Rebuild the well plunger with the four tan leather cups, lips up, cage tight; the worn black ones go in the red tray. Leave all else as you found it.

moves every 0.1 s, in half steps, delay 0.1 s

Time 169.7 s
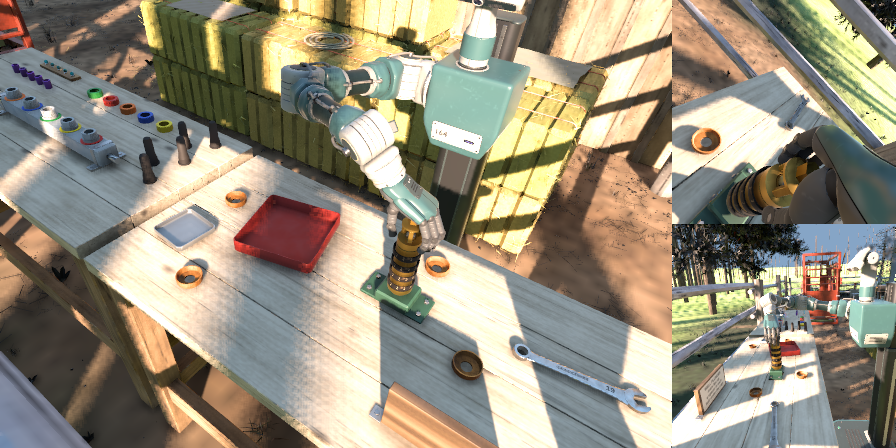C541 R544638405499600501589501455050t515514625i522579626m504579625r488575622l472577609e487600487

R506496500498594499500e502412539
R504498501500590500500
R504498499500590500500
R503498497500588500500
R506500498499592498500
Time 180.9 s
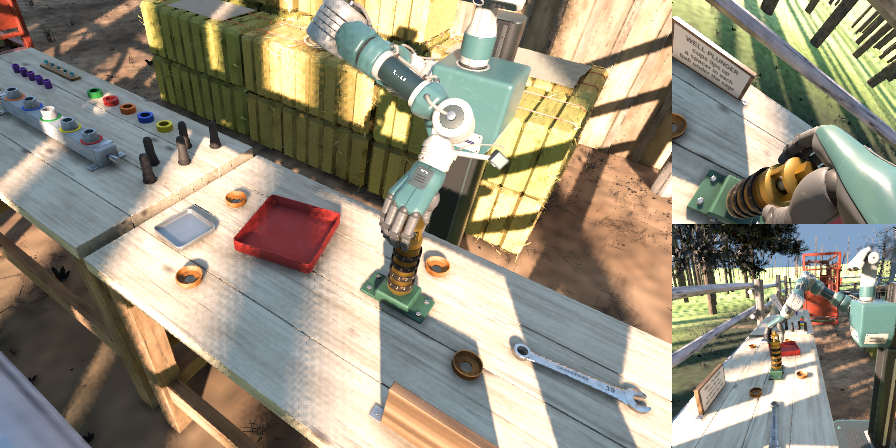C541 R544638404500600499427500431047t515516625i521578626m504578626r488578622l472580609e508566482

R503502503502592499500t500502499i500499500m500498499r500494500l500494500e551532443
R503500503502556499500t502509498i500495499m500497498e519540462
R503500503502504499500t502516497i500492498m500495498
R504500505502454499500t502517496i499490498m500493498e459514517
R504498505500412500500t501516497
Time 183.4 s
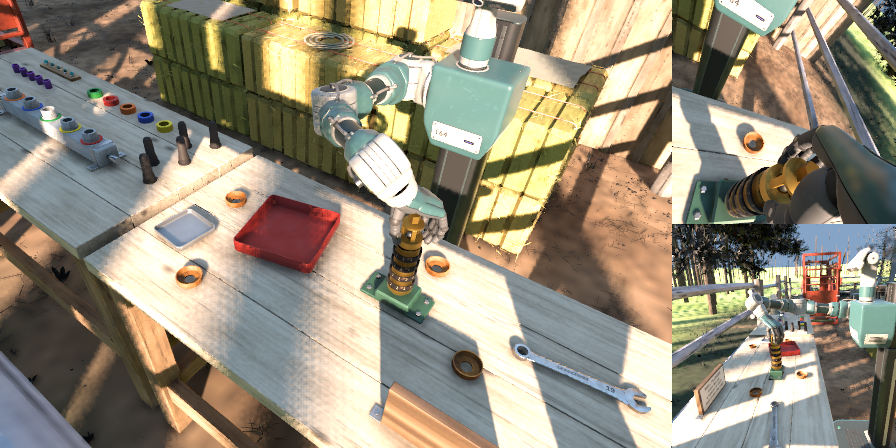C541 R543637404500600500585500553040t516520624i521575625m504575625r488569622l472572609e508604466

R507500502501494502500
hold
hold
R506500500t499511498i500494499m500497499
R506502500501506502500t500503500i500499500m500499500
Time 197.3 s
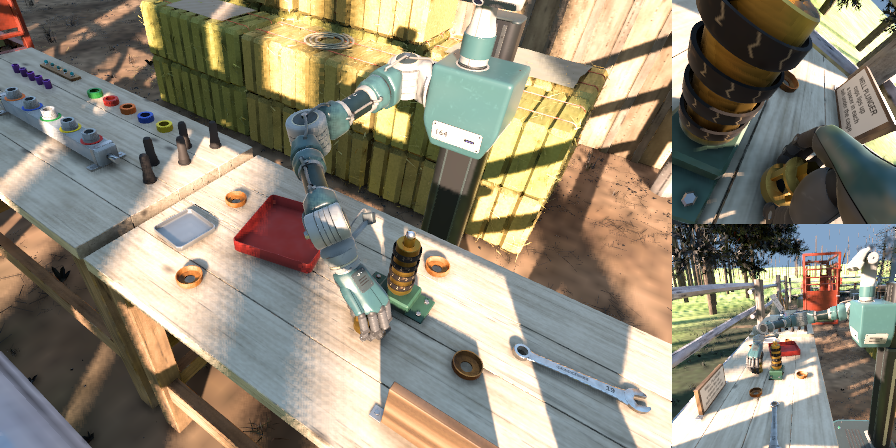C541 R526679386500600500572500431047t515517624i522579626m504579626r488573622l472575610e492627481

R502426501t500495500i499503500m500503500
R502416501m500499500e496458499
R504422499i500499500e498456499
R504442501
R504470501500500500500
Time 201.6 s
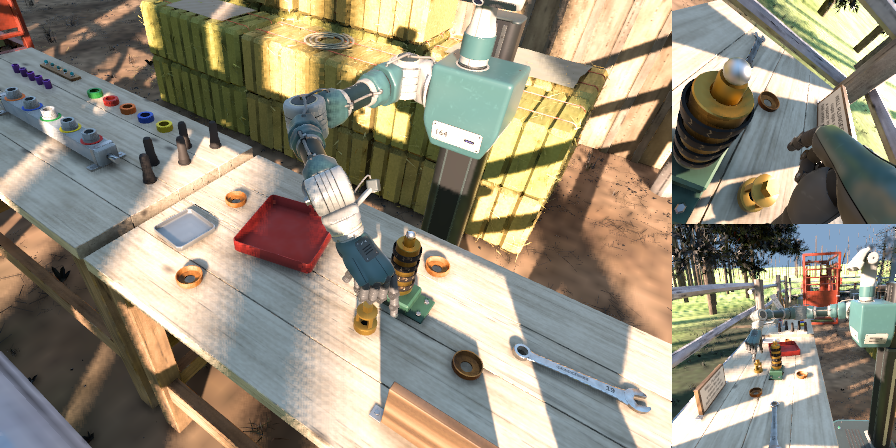C541 R525660386500600500572500431072t515488623i515605624m506543575r490540566l479539560e491617481

R504450501508518492500t500507502i500487502
R508418506512532484500t500512501i500483501
R514406515516546477500t500513501
R523404525517554471500i500497500e480454526
R530414535516558467500i500497500e472460541
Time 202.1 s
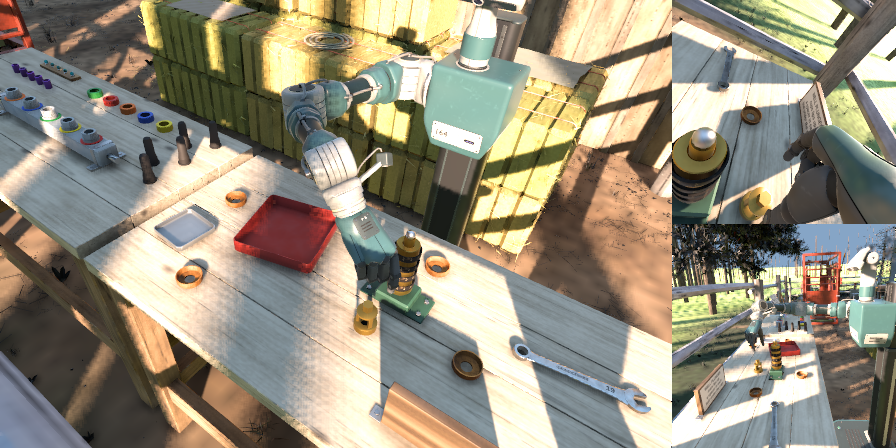C541 R528644388513599508552500415049t515502626i515588625m506543575r490540566l479539560e490611482

R539428545513558463500t500504498e466472551
R548444553510558462500t500498500i500497500m500500499e463478562
R553474558507554465500t500508500i500489500m500500497r500500499l500500498
R553504556504548470500t500503500i499500500m500500499r500500501l500500499
R541540543501536475500t500507500i500495500r500501500
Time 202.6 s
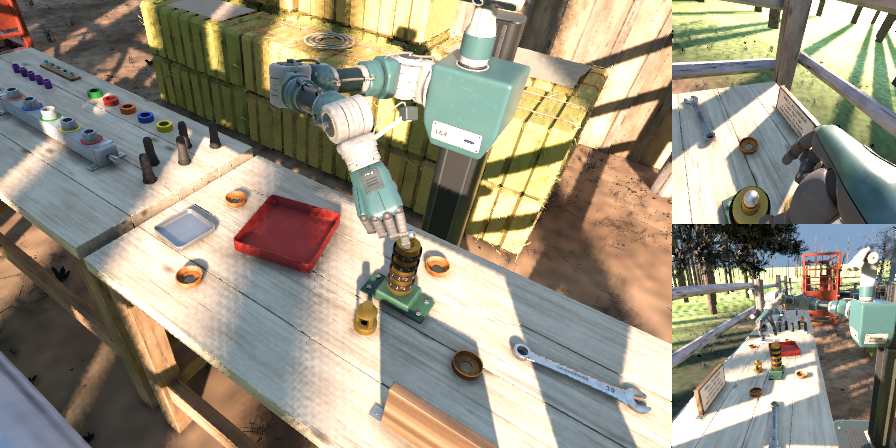C541 R539630400545589503507499400039t515508625i515580626m506543573r490540565l479539559e481603496

R526562526501526481500t500500499i500506500m500500502r500500501l500500501
R511564509501516489500i500504500m500500501
R507546502t500498500
R504524501
R502510501
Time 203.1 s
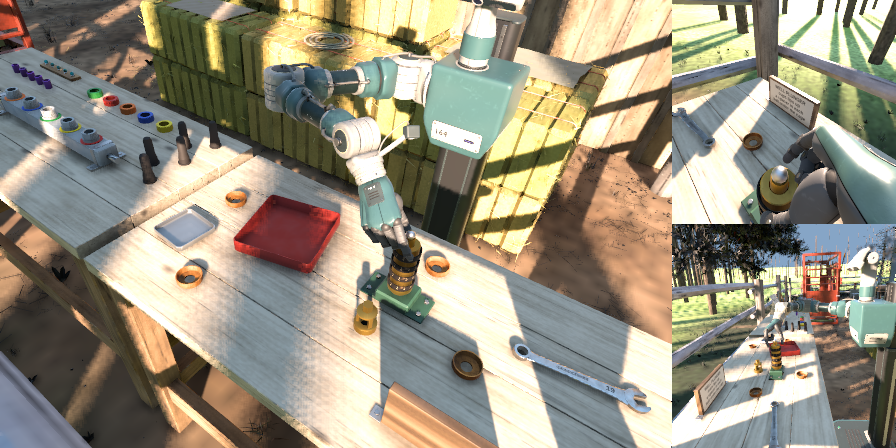C541 R543642404554584495490500400041t515509624i515585626m506543574r490540566l479539559e477609504

hold
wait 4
R504498499
hold
hold
R502498501
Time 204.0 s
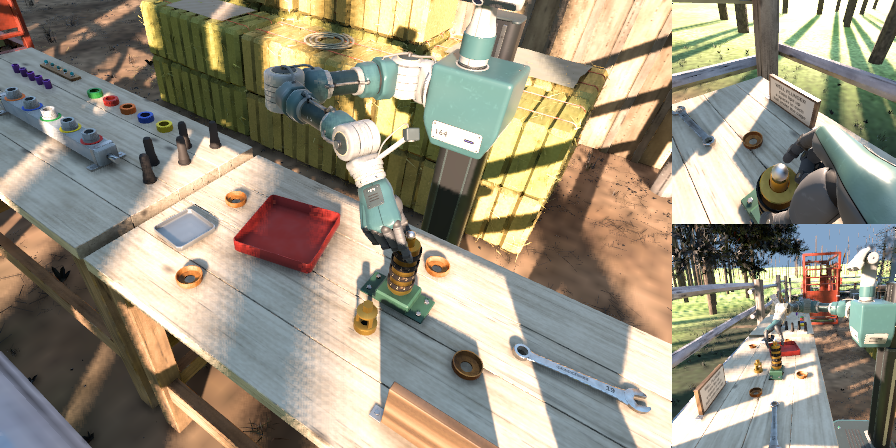C541 R543643404554584495491500400041t515508625i515585626m506543574r490540566l479539560e477610503

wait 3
R502498501t500506500i500494500m500500499r500500499l500500499
Rt500502500i500498500m500501500r499500500l501500500
Rt500506500i500494500m500500501
Rt500510500i500491500m500500501l500500501
Rt500510500i500488500
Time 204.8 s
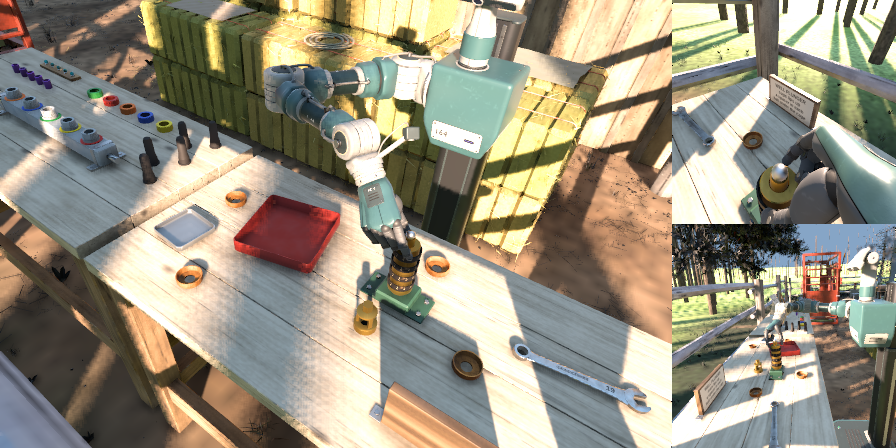C541 R543642404554584495491500400033t515513625i515580626m506544575r490540566l479539559e477609504

Rt500509500i500498500r501500500
Rt500506498i501491498m500500498r501500499l501500499
Rt501515497i502481496m500500497r500500497l501500497
R502496501t502521494i503474493m500500497
R502474501i503476494m500500497r500500497l501500497e501482502
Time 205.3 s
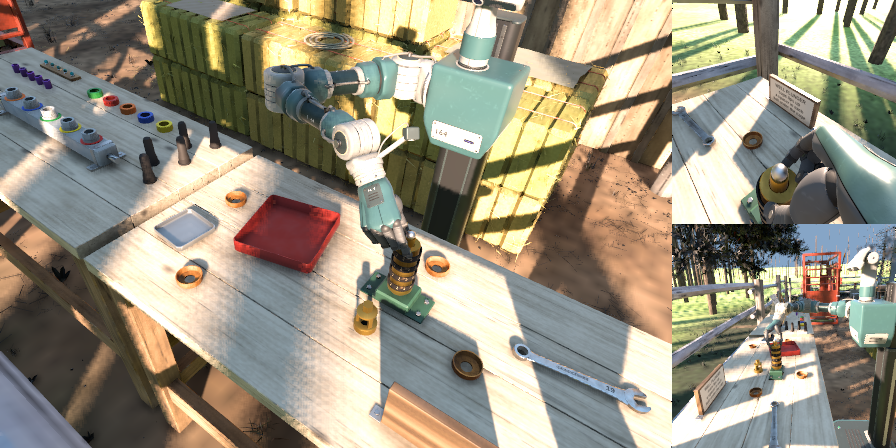C541 R543642404554584495491500400026t515519624i515575625m506544572r490540564l479539558e477609504

R502446501t502524494i504474493m500500497r500500497
R504414501m500500497r500500497l501501498
R506404500m500500497r500500497l500500498
R513426488500504500500
R523462469500510500500m500500497r500501497l500500498
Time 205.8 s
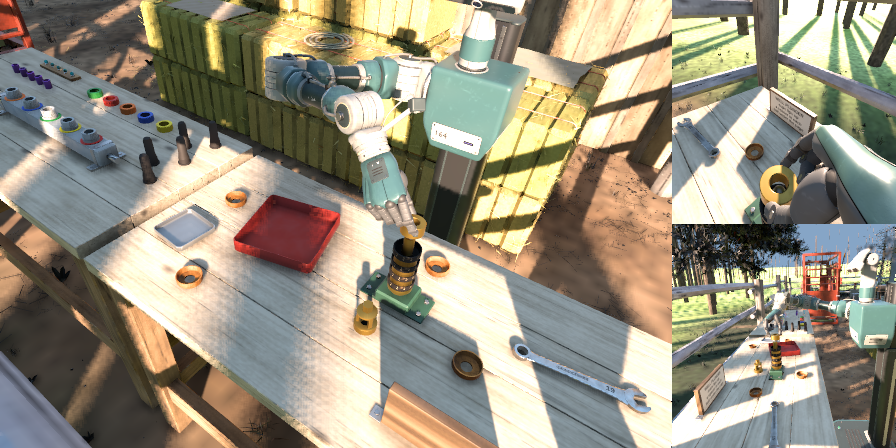C541 R543626404554584495490500400025t514519624i516574625m506544568r490540560l479539554e478603503

R540508441500520500500
R553540421500530500500t504525494m500500497r500501498l500501498e539484429
R565568410500542500500
R567580409498550501500m500501498r500501499l500501499
R565594412498554501500
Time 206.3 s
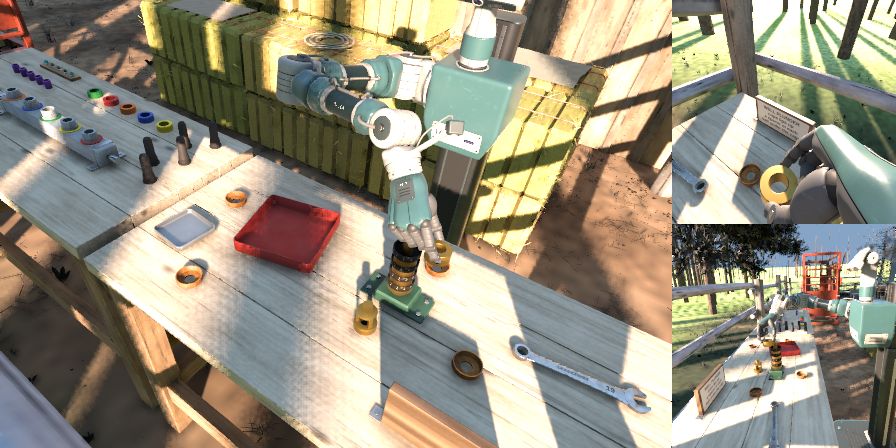C541 R555633387551584483467501406025t514519624i516574625m506544564r490541557l479540552e486598489

R560598417498554501500
R555604427500550500500r499501499l500501499
R546604440498542501500e580558428
R531588461498530501500e560550453
R516566481498518501500e538538471
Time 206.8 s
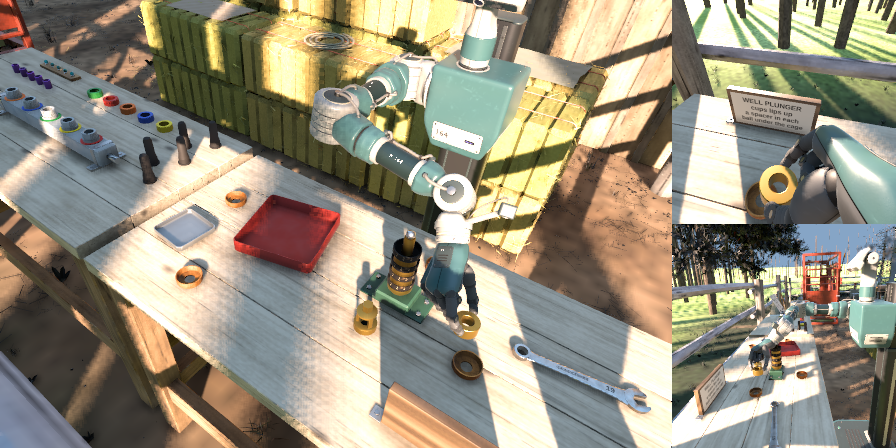C541 R568658368540584464433500426026t515519624i516574625m506545563r490542556l478542551e506607467

R505534495
R500514500500504500500
hold
R503498503
hold
R506502498
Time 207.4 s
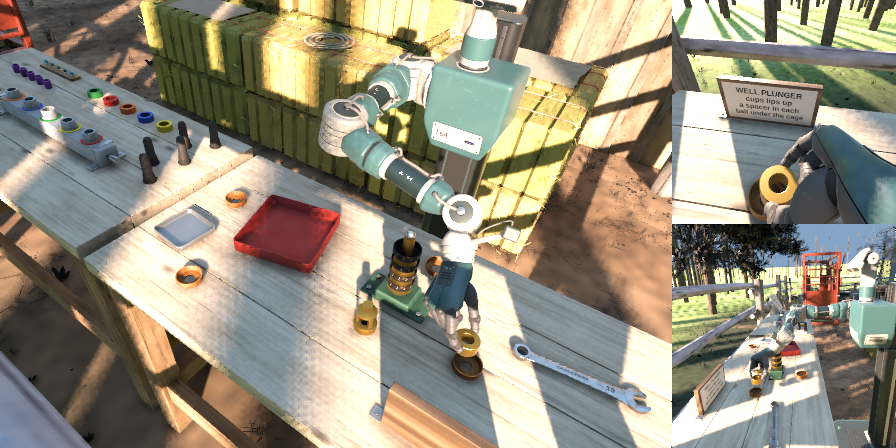C541 R569664367538584461429500430026t515519624i516574625m506545563r490542556l478542551e511613464

R510512491
R514526484e522540488
R516536483t505525494r500501500e521558492
R513540488e519562495
R507534496e512546499
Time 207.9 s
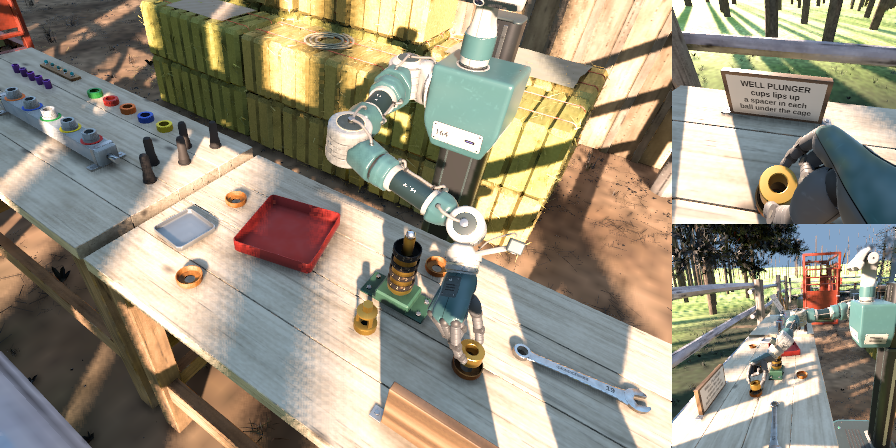C541 R572670363538584462429500430026t516519624i516574625m506545563r490543556l478542551e514619462

R500526500e507538502
R501518502e504534505
R501514502
hold
hold
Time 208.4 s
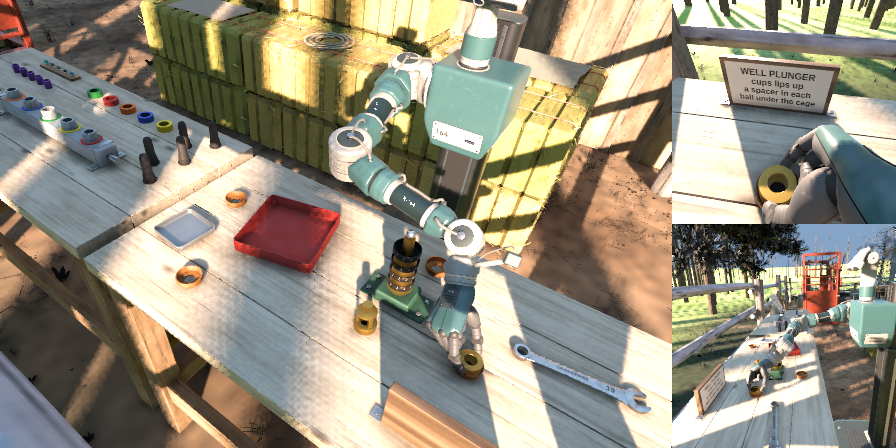C541 R572676363538584461429500430026t517518624i516574625m506545563r490543556l478542551e516628463

R501502502500498500500t501519496i501481496
Rt500507499i500493499
R501500502t500499500i500501500
Rt500499500i501501500
R500498500500498500500t500498500i501502500
R502494499t500498500i500502500
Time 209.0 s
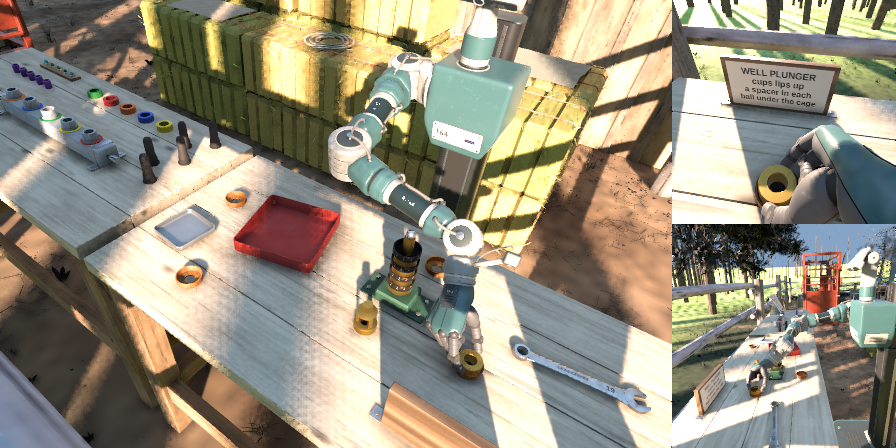C541 R572676363539584462429500429029t517516624i515576625m506545563r490543556l478542551e515628463

R501476502500498500500t500495500i500505500m500500502r500499501l500499501
R500452506500496500500t499495500m500499506r500500503
R489422520500488500500t499497500i500504500r500499504l501498505
R476402535500480500500t499499500m500500506r500498507l501499504e443446528
R464390551500472500500m500500505e425436545
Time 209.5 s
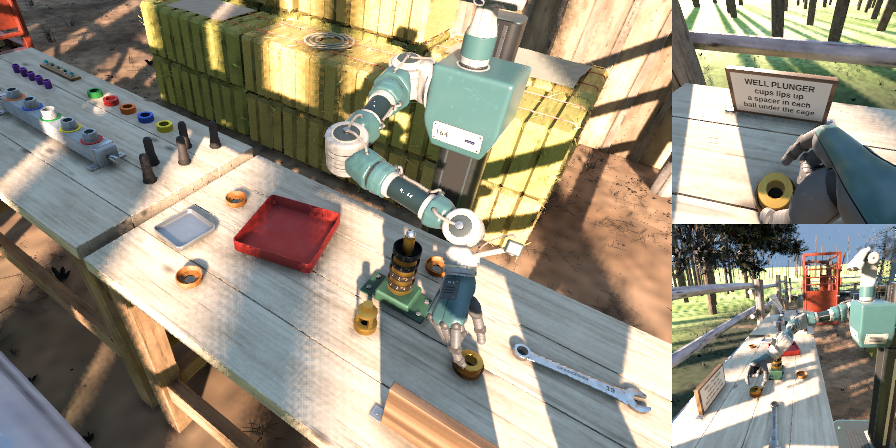C541 R571668364540584463432500426036t516511624i516581625m506544568r490542559l478540553e512624464

R459390563500466500500t499498500i499502500m500500504r500499505l501499503e420436557
R453396571500462500500t499495500i499506500m500500503r500500502
R450400576500458500500i500505500r500500502l500499502
R445408581500458500500t500497500l500500502
R445418586500458500500
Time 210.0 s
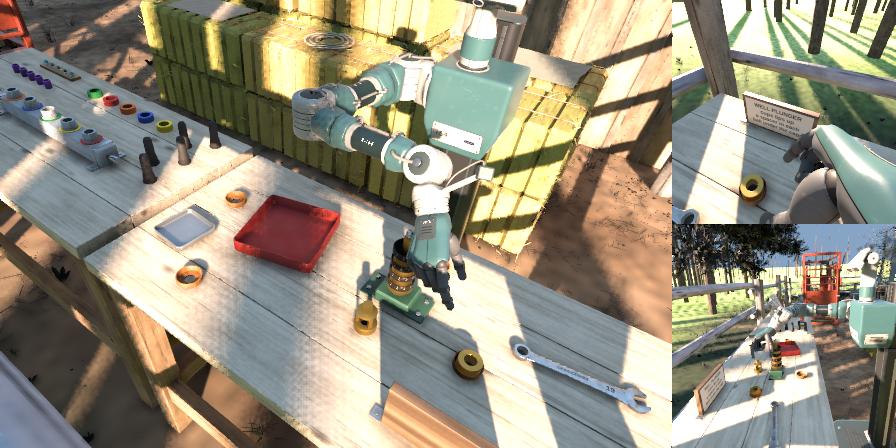C541 R560642380549584476456500410043t515507624i515587626m506544574r490540566l479539558e493610478

R441436589500462500500
R443460588500466500500e450496584
R453500573502474499500e461516571
R469536552502480499500e472534551
R485570527502486499500e486544531
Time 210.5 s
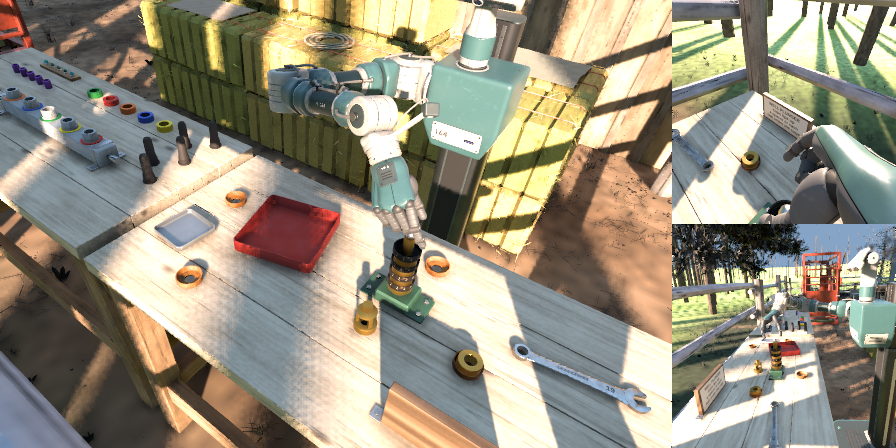C541 R545628401554584490484499401045t515506624i515588625m506544574r490540566l479539559e479608499

R495582512
R501568502501496502500
R502548501
R502526501
hold
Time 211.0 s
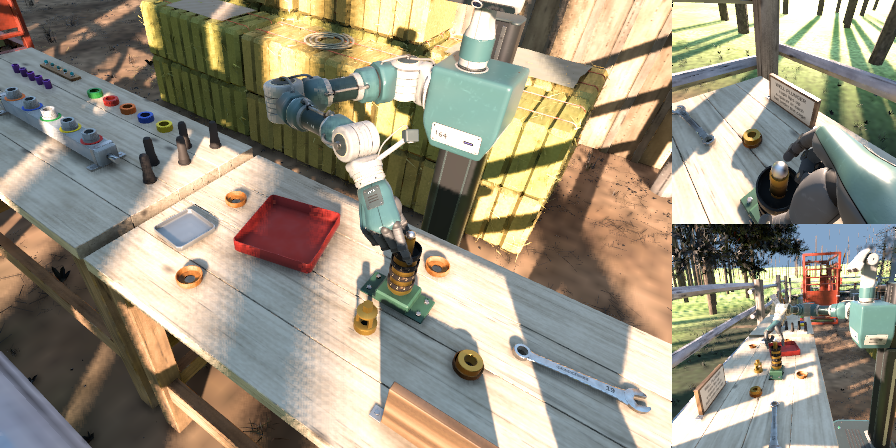C541 R543644404554584495491500400045t515506624i515588625m506544574r490540566l479539559e477617503

R502500499
R502498499
hold
Rt500505500i500495500
Rt500511500i500489500
Rt500511500i500488500
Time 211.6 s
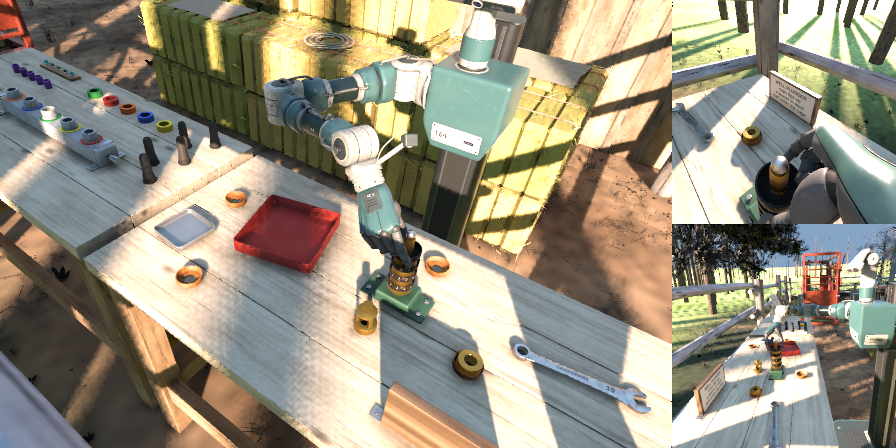C541 R543646404554584495491500400040t515509624i515585626m506544574r490540566l479539559e477618503

Rt500510500i500494500
Rt500503500i500494500r500500499
Rt501512498i501485498m500500497r500500497l500501498
Rt502522496i503476495l501500497
Ri503475495m500500497r500500497l501501497
R502488501t502525495i503473494m500500497r500500497l501501498
R502466501m500500497r500500497l501501498
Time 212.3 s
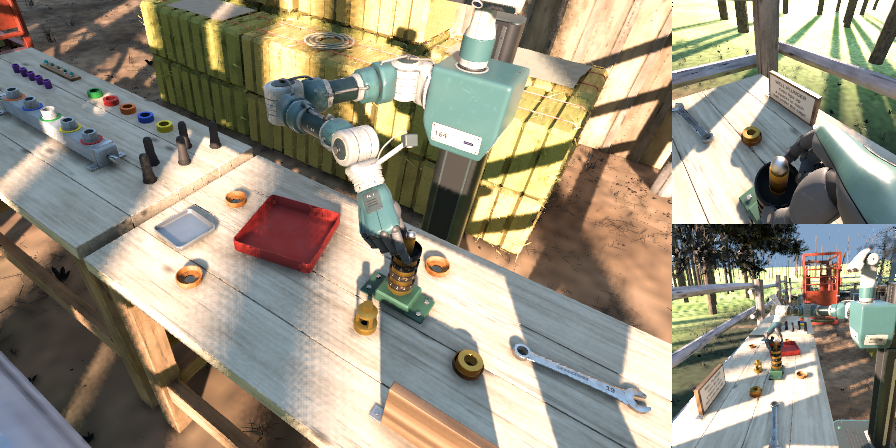C541 R543646404554584495491500400032t515514624i516579625m506544571r490540563l479539556e477618503

R504436501m500500497r500500497l500500498
R505412503m500500497r500500497l500500498
R497408511500498500500
R484424525m500500497r500501497l500501498
R461454546500494500500e483486546
